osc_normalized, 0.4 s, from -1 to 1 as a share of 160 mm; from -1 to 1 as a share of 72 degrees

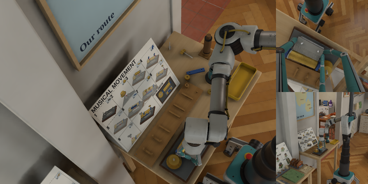R 279 251 859, -3 4 -100, -6 100 4, 69, tips 0 -103 195, 8 6 199, -7 6 199. Base. Camera 124 563 2134, 37 -29 -88, -77 -63 -12

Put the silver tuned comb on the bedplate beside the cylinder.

[-0.001, 0.001, -0.011, 0.000, 0.000, 0.000, 0.38, 0.000, 0.000, 0.000, 0.000, 0.000, 0.000, 0.000, 0.000, 0.000, 0.000, 0.000, 0.000]
